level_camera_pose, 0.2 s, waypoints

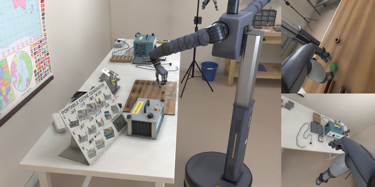R 561 364 2420, 0 100 0, -83 0 56, 96, tips 15 -12 123, 21 106 124, 4 106 125, -13 107 122, -28 104 102. L 150 864 2049, 0 100 -1, -65 0 76, 31, tips 15 -24 124, 23 -69 125, 7 -70 126, -10 -40 66, -22 -39 59. Base. Camera 909, 0 42 91, 100 0 0
R640591855500600500417500556096t500500500i500500500m500500500r500500500l500500500 L537716762500600499435500576031t500500500i500500500m500500500r500500500l500500500 B500500500

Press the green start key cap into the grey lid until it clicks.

L538721762500600500435500576031t500499500m500501500
